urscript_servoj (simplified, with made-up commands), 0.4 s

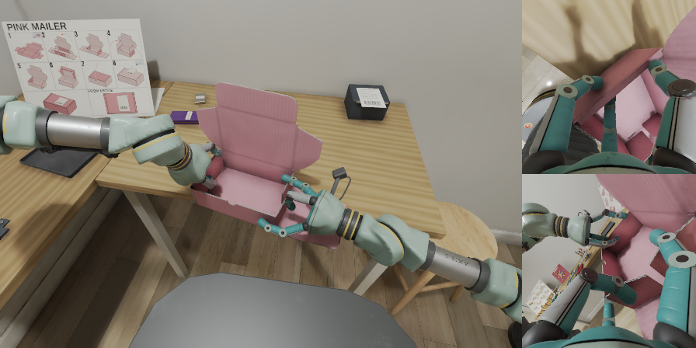R joints 42 42 -74 116 -132 0 -7, 444 30 891, 35 94 -3, 15 -9 -98, 95, tips 0 27 98, 64 31 148, -58 33 146. L joints 94 50 -110 123 -144 73 48, 505 205 851, 44 -11 -89, 86 -23 46, 45, tips 0 69 149, 16 -8 148, -4 -1 143. Torso joints 308. Base. Head 8 48. Camera 100 10 1341, 66 9 -75, 14 -99 0
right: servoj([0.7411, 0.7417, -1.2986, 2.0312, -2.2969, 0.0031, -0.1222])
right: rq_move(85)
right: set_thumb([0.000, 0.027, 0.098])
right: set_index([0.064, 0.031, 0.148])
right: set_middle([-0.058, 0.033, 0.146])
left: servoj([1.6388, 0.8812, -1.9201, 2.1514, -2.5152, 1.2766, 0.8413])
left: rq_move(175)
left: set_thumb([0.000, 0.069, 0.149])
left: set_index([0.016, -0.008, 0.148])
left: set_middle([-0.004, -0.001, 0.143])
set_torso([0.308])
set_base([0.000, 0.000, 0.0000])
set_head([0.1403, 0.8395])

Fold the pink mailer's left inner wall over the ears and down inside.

right: servoj([0.7419, 0.7433, -1.3109, 2.0233, -2.2803, -0.0031, -0.1054])
right: rq_move(71)
right: set_thumb([0.000, 0.028, 0.100])
right: set_index([0.068, 0.048, 0.143])
left: servoj([1.6272, 0.9099, -1.9124, 2.1872, -2.5739, 1.2787, 0.8877])
left: rq_move(206)
left: set_thumb([0.000, 0.053, 0.150])
left: set_index([0.000, -0.005, 0.140])
left: set_middle([0.002, 0.000, 0.139])
set_base([0.000, 0.000, 0.0005])
